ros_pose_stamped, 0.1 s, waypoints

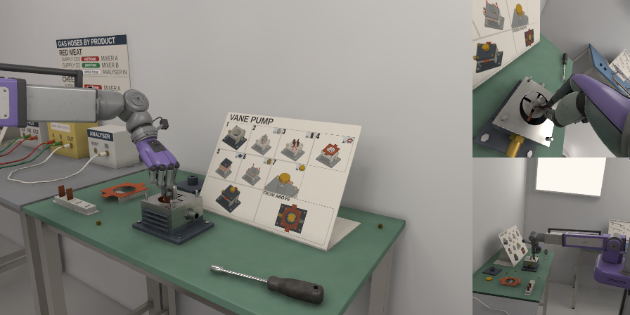R 670 -131 923, -1 4 -100, 7 -100 -5, 0, tips 15 41 122, 17 56 121, 7 33 71, -8 29 64, -17 31 57. Base. Camera 193 -888 1235, 67 70 -25, 72 -69 -1
pose: {position: {x: 0.6704, y: -0.1310, z: 0.9233}, orientation: {x: -0.999, y: -0.034, z: 0.005, w: 0.022}}
gripper: {position: 0.0000}
thumb: {thumb_x: 0.0151, thumb_y: 0.0411, thumb_z: 0.1220}
index: {index_x: 0.0166, index_y: 0.0563, index_z: 0.1211}
middle: {middle_x: 0.0066, middle_y: 0.0328, middle_z: 0.0709}
ring: {ring_x: -0.0077, ring_y: 0.0286, ring_z: 0.0644}
little: {little_x: -0.0169, little_y: 0.0310, little_z: 0.0566}
base: {forward: 0.0000, left: 0.0000, turn_left: 0.000}

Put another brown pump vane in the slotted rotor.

pose: {position: {x: 0.6704, y: -0.1310, z: 0.9161}, orientation: {x: -0.999, y: -0.034, z: 0.005, w: 0.023}}
thumb: {thumb_x: 0.0173, thumb_y: 0.0518, thumb_z: 0.1175}
index: {index_x: 0.0178, index_y: 0.0511, index_z: 0.1202}
middle: {middle_x: 0.0066, middle_y: 0.0327, middle_z: 0.0704}
ring: {ring_x: -0.0079, ring_y: 0.0288, ring_z: 0.0633}
little: {little_x: -0.0164, little_y: 0.0311, little_z: 0.0572}
base: {forward: -0.0005, left: 0.0005, turn_left: 0.000}
